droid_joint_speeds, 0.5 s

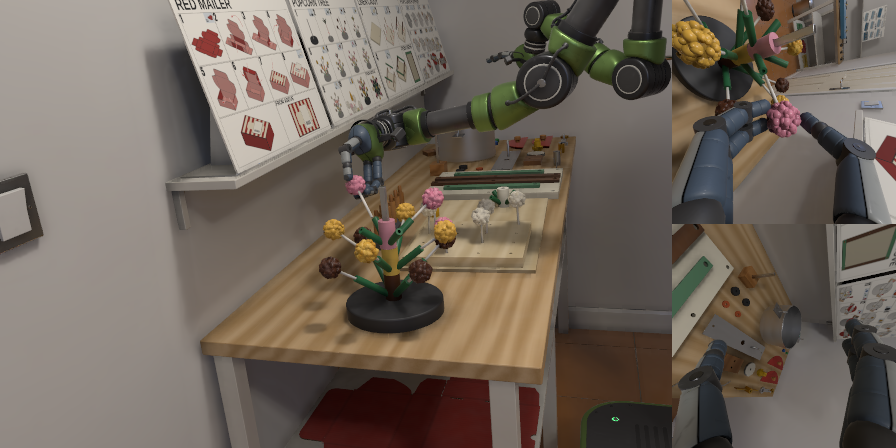R joints 37 -3 129 0 -107 0, 458 -506 308, 68 -52 -52, 41 -31 86, 126, tips 0 -75 146, 12 74 147, -12 74 147. L joints -7 26 55 -98 -88 -98, 624 384 226, -5 86 -51, 32 49 81, 31, tips 0 25 145, 12 -23 146, -12 -23 146. Torso joints 799. Base. Camera 191 1496 507, 38 -88 -29, -92 -36 -12

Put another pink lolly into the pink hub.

[0.00, 0.00, 0.00, 0.00, 0.00, 0.00, 0.00, 0.000, 0.000, 0.000, 0.000, 0.000, 0.000, 0.000, 0.000, 0.000, -0.01, -0.06, 0.10, 0.00, 0.01, -0.02, 0.87, 0.000, 0.000, 0.000, 0.000, 0.000, 0.000, 0.000, 0.000, 0.000, 0.000, 0.000, 0.000, 0.000]
